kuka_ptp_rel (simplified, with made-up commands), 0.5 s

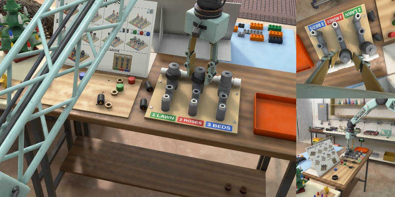R joints 41 58 75 0 47 -168, 748 -620 892, 0 0 -100, 79 61 0, 64. Torso joints 177. Base. Camera -273 -190 1662, 75 -18 -63, -21 -98 3

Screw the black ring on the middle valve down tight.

PTP_REL {A1 -0.01, A2 -0.02, A3 0.03, A4 -0.01, A5 -0.02, A6 -0.31}
GRIP(47.9)
